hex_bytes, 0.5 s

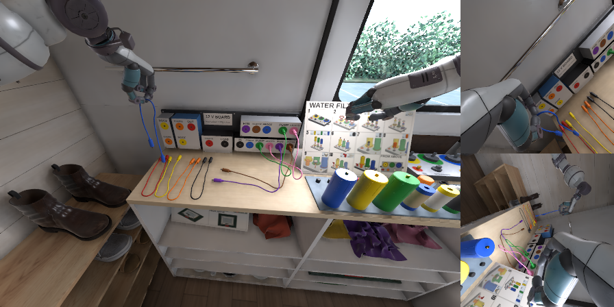R 376 172 417, 6 77 64, -100 1 8, 13, tips 24 35 133, 26 82 135, 8 54 93. L -289 158 511, -20 98 5, -20 1 -98, 0, tips 24 -50 133, 28 -67 134, 9 -56 78. Base. Head 0 35. Camera 455, 0 58 81, 100 0 0

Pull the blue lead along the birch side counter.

800800800800800800E31800800800800800800800800800800800800800800800FED800800800800800800800800800800800800800800
